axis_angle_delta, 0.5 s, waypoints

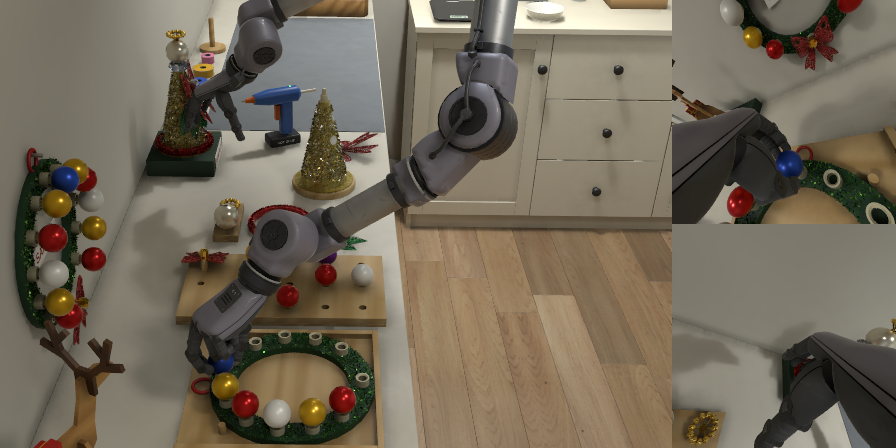R 615 95 164, 0 0 -100, 100 0 0, 96, tips 15 -12 123, 26 105 124, 5 106 125, -16 106 122, -40 102 103. L 309 626 65, 0 0 -100, -65 -76 0, 33, tips 15 -23 124, 23 -71 125, 5 -70 125, -12 -42 56, -28 -40 51. Base. Camera -259 1549 935, 33 -80 -51, -92 -39 1

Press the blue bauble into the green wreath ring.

right position: 0.0 0.0 0.0
left position: 0.1 0.0 -1.3; rotation: 0.90 -0.43 -0.10 0.1; gripper: 1.8; thumb: 0.2 -2.4 -0.7; index: -0.1 1.2 -0.3; middle: 0.0 1.2 -0.4; ring: 0.0 -0.1 -0.1; little: 0.0 -0.1 -0.1
